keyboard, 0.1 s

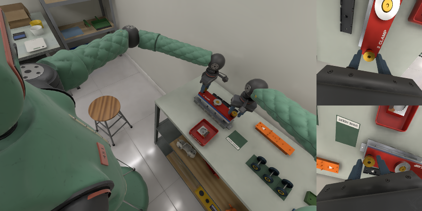R 462 666 444, 0 100 0, -92 0 38, 42. L 326 668 633, 0 100 0, -76 0 -65, 42. Base. Camera 788, 3 81 59, 100 -3 0

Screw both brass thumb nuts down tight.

R> d1 q12 L> q12
